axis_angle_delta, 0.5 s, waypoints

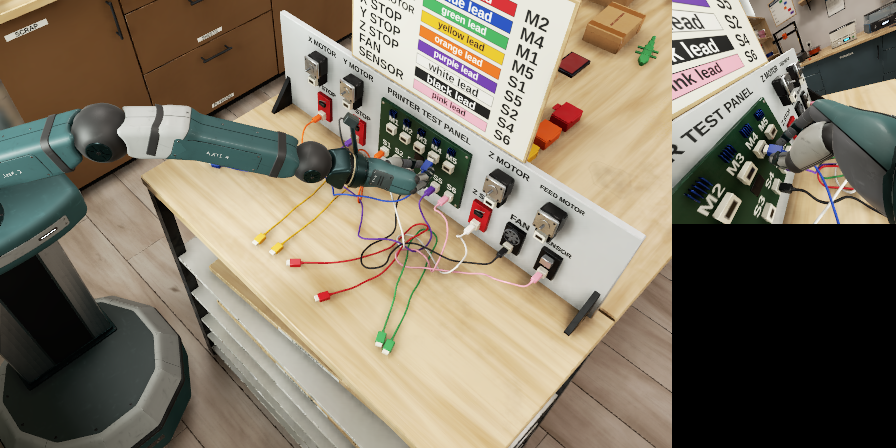R 594 713 146, -1 91 -41, 100 0 -2, 4, tips 14 32 125, 16 58 126, 6 45 64. Base. Camera 1076 29 1009, -46 42 -78, 69 73 -1

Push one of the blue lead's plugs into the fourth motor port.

position: 0.1 0.1 0.2; rotation: 0.14 0.94 -0.31 1.9; gripper: 0.0; thumb: 0.3 1.6 -0.5; index: 0.2 -1.4 -0.5; middle: 0.0 0.0 -0.1
base: 0.0 0.0 0.0
